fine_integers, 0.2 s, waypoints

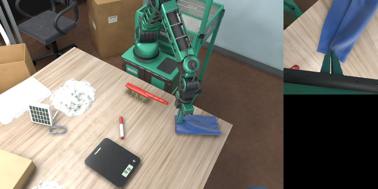R 617 385 35, 0 0 -100, 69 72 0, 5. Camera 1374 578 1046, -58 -34 -74, -55 84 5
61698,38481,3514,11687,29137,60,453

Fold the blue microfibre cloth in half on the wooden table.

61716,38483,3512,11697,29137,33,2153
